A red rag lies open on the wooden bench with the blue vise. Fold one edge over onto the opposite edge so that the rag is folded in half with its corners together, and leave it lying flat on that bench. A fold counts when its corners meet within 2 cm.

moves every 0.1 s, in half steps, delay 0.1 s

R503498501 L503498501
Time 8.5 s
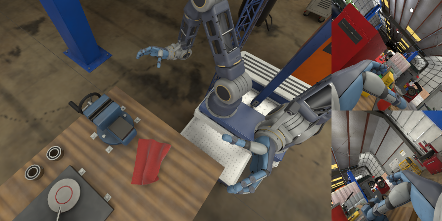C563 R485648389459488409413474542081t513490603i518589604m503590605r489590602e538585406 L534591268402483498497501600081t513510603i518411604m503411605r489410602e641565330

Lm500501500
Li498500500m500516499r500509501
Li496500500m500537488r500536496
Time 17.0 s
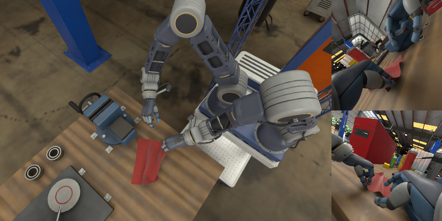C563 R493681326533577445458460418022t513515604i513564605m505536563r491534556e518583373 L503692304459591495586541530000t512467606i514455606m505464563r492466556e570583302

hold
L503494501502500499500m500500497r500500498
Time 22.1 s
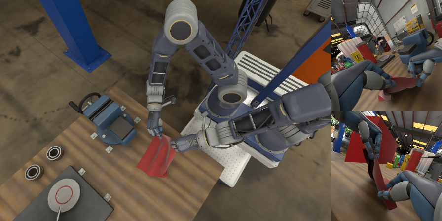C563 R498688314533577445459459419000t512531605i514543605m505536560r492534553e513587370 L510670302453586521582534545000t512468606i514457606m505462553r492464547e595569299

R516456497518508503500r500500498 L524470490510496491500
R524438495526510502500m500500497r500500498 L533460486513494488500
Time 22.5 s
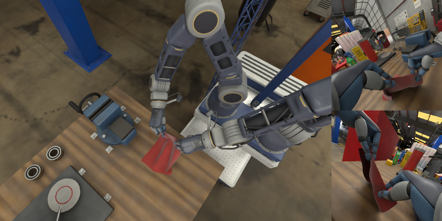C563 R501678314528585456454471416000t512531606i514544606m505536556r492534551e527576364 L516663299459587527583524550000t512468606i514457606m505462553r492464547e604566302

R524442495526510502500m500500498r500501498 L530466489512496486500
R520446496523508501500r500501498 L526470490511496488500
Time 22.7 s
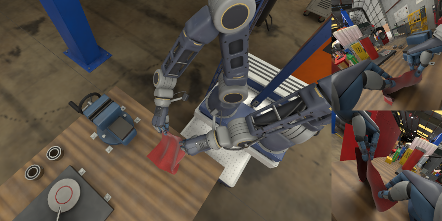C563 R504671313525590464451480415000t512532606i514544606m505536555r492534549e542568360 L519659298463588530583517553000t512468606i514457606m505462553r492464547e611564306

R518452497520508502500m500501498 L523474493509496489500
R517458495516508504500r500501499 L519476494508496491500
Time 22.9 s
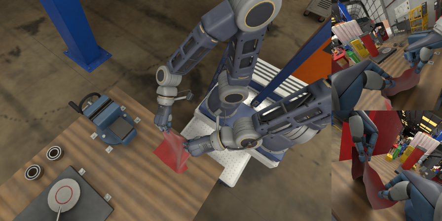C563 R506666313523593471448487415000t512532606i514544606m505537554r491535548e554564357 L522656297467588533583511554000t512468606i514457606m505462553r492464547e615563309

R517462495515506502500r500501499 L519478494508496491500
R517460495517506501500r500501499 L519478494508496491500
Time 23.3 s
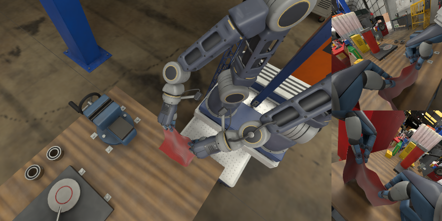C563 R509657312520596482444497417000t512532606i514544606m505537553r491536547e571562355 L526651295471588537582503557000t512468606i514457606m505462553r492464547e620562315

R523448493522508504500 L525474494510496486500
R521450494520508502500e571508485 L523476493509496487500
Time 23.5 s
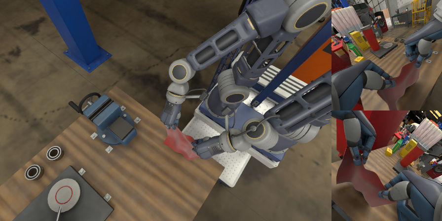C563 R511651311518598490441503419000t512532606i514544606m505537553r491536547e580562355 L528648294475588540581496559000t512468606i514457606m505462553r492464547e622562319

R519462494515508502500 L520480496508496491500
R510480497509506501500 L510488499
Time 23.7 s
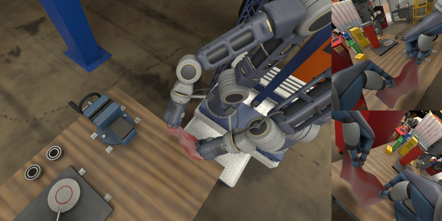C563 R513646311517598497439508421000t512532606i514544606m505537553r491536547e588563353 L531646293478588542580491560000t512468606i514457606m505462553r492464547e623562322

L504496501
hold
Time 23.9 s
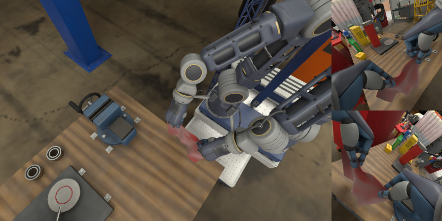C563 R514645310517599499437510423000t512532606i514544606m505537553r491536547e592564352 L531645293478588543579490560000t512468606i514457606m505462553r492464547e624563324

hold
L501498502
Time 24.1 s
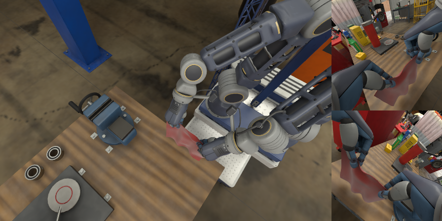C563 R514645310517599499437510423000t512532606i514544606m505537553r491536547e592564352 L532645293478587543579490560000t512468606i514457606m505462553r492464547e624563324

hold
hold
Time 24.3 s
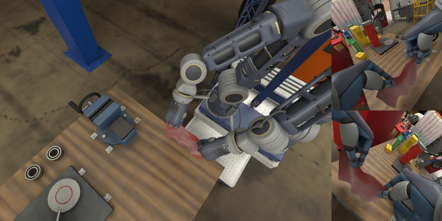C563 R514645310517599499437510423000t512532606i514544606m505537553r491536547e592564352 L531645293478587543579490560000t512468606i514457606m505462553r492464547e624563324

hold
hold
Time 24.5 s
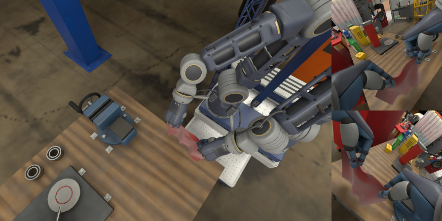C563 R514645310517599499437510423000t512532606i514544606m505537553r491536547e592564352 L531645293478587543579490560000t512468606i514457606m505462553r492464547e624563324

hold
hold
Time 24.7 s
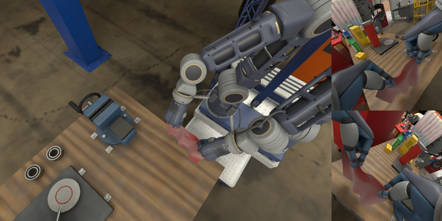C563 R514645310517599499437510423000t512532606i514544606m505537553r491536547e592564352 L531645293478587543579490560000t512468606i514457606m505462553r492464547e624563324

hold
hold
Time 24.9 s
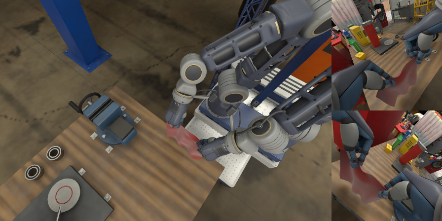C563 R514645310517599499437510423000t512532606i514544606m505537553r491536547e591564352 L531645293478587543579490560000t512468606i514457606m505462553r492464547e624563324

hold
hold
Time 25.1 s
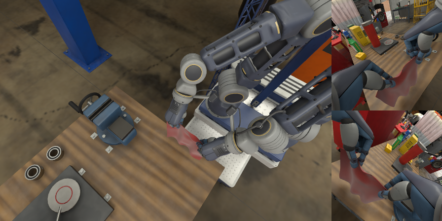C563 R514645310517599499437510423000t512532606i514544606m505537553r491536547e591564352 L531645293478587543579490560000t512468606i514457606m505462553r492464547e624563324

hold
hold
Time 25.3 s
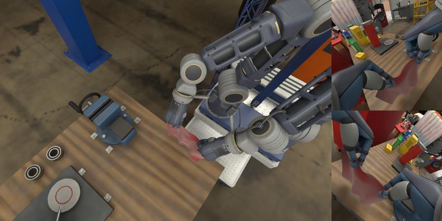C563 R514645310517599499437510423000t512532606i514544606m505537553r491536547e591564352 L531645293478587543579490560000t512468606i514457606m505462553r492464547e624563324

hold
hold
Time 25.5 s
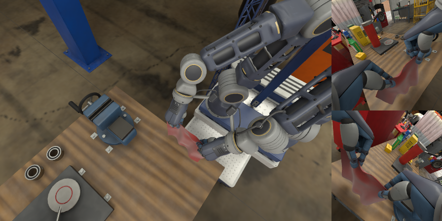C563 R514645310517599499437510423000t512532606i514544606m505537553r491536547e591564352 L531645293478587543579490560000t512468606i514457606m505462553r492464547e624563324

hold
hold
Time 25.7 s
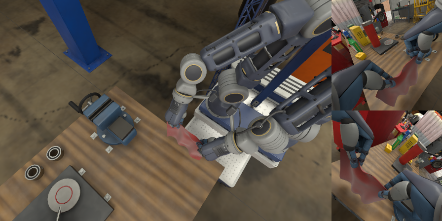C563 R514645310517599499437510423000t512532606i514544606m505537553r491536547e592564352 L531645293478587543579490560000t512468606i514457606m505462553r492464547e624563324

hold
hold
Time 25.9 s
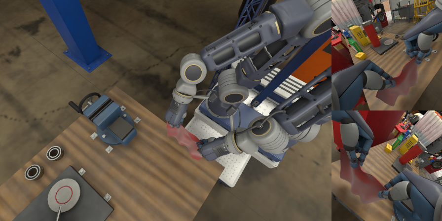C563 R514645310517599499437510423000t512532606i514544606m505537553r491536547e592564352 L531645293478587543579490560000t512468606i514457606m505462553r492464547e624563324

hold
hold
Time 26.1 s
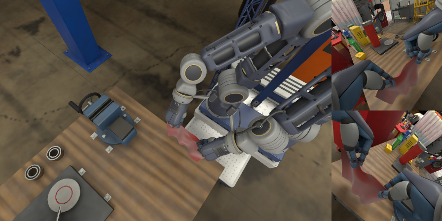C563 R514645310517599499437510423000t512532606i514544606m505537553r491536547e592564352 L531645293478587543579490560000t512468606i514457606m505462553r492464547e624563324

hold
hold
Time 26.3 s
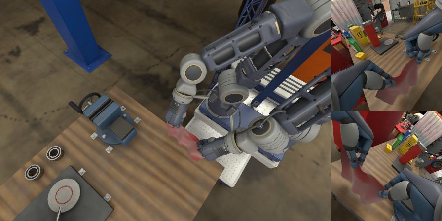C563 R514645310517599499437510423000t512532606i514544606m505537553r491536547e592564352 L531645293478587543579490560000t512468606i514457606m505462553r492464547e624563324

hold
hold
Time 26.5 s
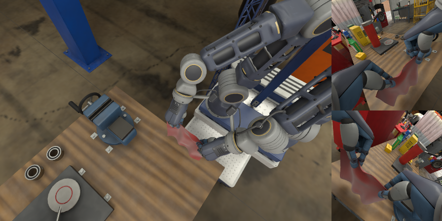C563 R514645310517599499437510423000t512532606i514544606m505537553r491536547e592564352 L531645293478587543579490560000t512468606i514457606m505462553r492464547e624563324

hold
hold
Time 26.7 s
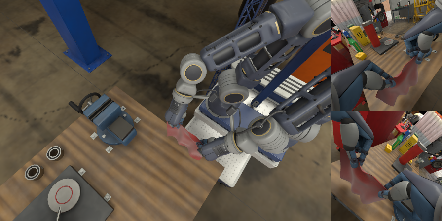C563 R514645310517599499437510423000t512532606i514544606m505537553r491536547e592564352 L531645293478587543579490560000t512468606i514457606m505462553r492464547e624563324

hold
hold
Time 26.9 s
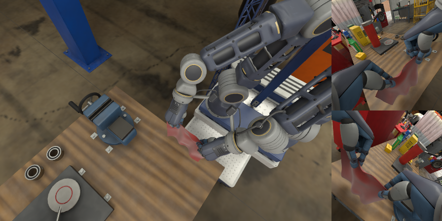C563 R514645310517599499437510423000t512532606i514544606m505537553r491536547e592564352 L531645293478587543579490560000t512468606i514457606m505462553r492464547e624563324

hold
R510502512508500493500 L510500514506500492500
R520504523515498487500 L520504523512500484500
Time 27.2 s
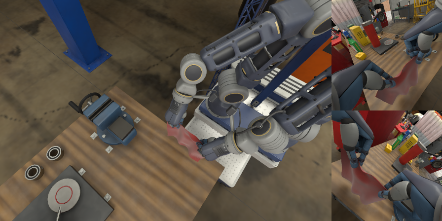C563 R514645310517599499437510423000t512532606i514544606m505537553r491536547e592564352 L531645293478587543579490560000t512468606i514457606m505462553r492464547e624563324

R523504526517498486500 L524504524513500481500
R525504526517500486500 L525504526511500482500
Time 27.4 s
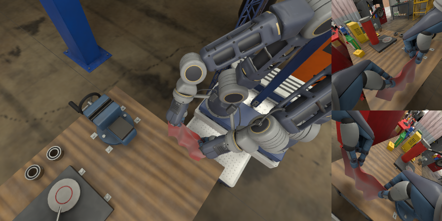C563 R516646313522597505439517423000t512532606i514544606m505537553r491536547e592564351 L534646296484587547578482560000t512468606i514457606m505462553r492464547e624563325

R525504526514500490500 L525504528509502487500
R525504526510500493500 L525504528508502491500
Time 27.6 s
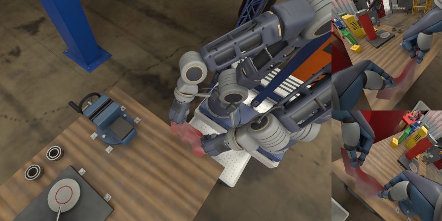C563 R519646316527596511440525424000t512532606i514544606m505537553r491536547e592564351 L536646298490585551577474559000t512468606i514457606m505462553r492464547e624563327

R525506528508500493500 L525504528506500492500
R525508528506500494500 L525506528506500492500
